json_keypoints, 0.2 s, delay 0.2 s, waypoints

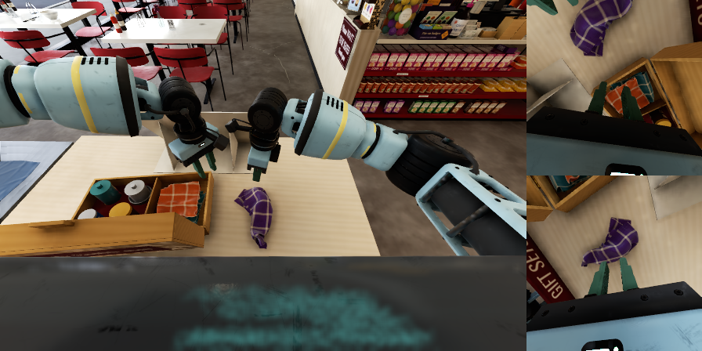R 454 15 194, 1 13 -99, 98 -19 -1, 21. L 452 156 213, -1 -3 -100, -74 67 -1, 27. Base. Head 0 52. Camera 104 -1 625, 62 0 -78, 0 -100 0
{"right": {"points": [453.1, -0.7, 312.6, 434.2, 18.5, 193.8, 474.7, 10.8, 193.3]}, "left": {"points": [454.0, 159.6, 332.6, 434.7, 171.4, 212.4, 469.9, 139.8, 213.0]}, "base": [0.0, 0.0, 0.000], "head": [-0.003, 0.899]}

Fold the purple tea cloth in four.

{"right": {"points": [464.9, 6.4, 284.0, 448.6, 26.6, 165.0, 486.2, 9.9, 164.2]}, "left": {"points": [456.5, 172.3, 330.9, 443.7, 190.6, 210.7, 468.4, 150.3, 211.2]}, "base": [0.0, 0.2, 0.000], "head": [-0.004, 0.899]}
